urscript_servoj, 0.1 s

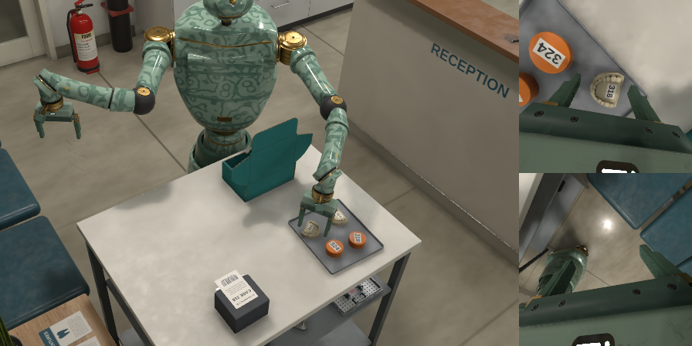R joints 94 0 73 91 45 136 39, 430 -547 188, 0 0 -100, 0 -100 0, 110. L joints 88 30 -82 45 108 -82 11, 694 303 39, 21 -11 -97, -45 -89 1, 81. Torso joints 263. Base. Camera 1922 21 1466, -72 5 -69, 2 100 5
servoj([1.6476, 0.0041, 1.2736, 1.5913, 0.7847, 2.3810, 0.6832]) # right
rq_move(0) # right
servoj([1.5300, 0.5237, -1.4248, 0.7892, 1.8809, -1.4391, 0.1900]) # left
rq_move(67) # left
set_torso([0.263])
set_base([0.000, 0.000, 0.0000])

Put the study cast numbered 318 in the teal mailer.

servoj([1.5026, 0.5064, -1.4195, 0.7560, 1.8595, -1.4015, 0.1590]) # left
